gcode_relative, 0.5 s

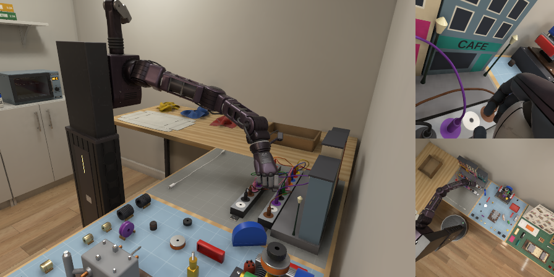R 47 -784 80, 11 -11 -99, -72 -69 0, 8, tips 15 25 91, 15 54 91, 5 37 62, -9 34 54, -18 33 49. Base. Camera -612 -1045 490, 74 58 -35, 63 -78 3

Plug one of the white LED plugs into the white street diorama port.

G91 G1 X-3.0 Y84.3 Z55.9 A3.8 B3.5 C14.2 S8.5
M100 (ring) 0.1 0.0 1.7
